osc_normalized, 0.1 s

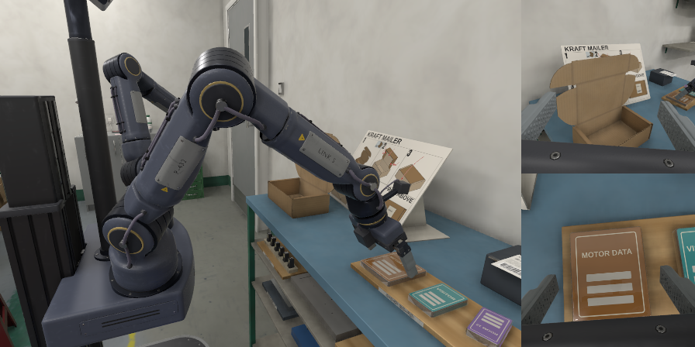R 579 -353 51, 51 1 -86, 2 -100 0, 110. L 412 317 302, 76 -64 -7, -64 -77 -2, 110. Base. Camera 104 -805 406, 33 91 -26, 94 -35 0

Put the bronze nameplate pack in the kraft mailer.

[0.017, 0.003, -0.041, 0.000, 0.000, 0.000, -1.00, 0.000, 0.000, 0.000, 0.000, 0.000, 0.000, -1.00, 0.000, 0.000, 0.000]
